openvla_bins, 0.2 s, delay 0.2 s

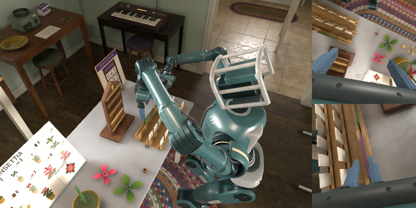R 41 -75 1470, -26 93 25, -89 -33 31, 20. L -38 10 982, 0 68 73, -28 70 -66, 110. Base. Camera 1893, 0 -68 -73

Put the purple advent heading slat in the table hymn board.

128 131 130 128 128 128 47 128 128 128 128 128 128 255 128 128 128
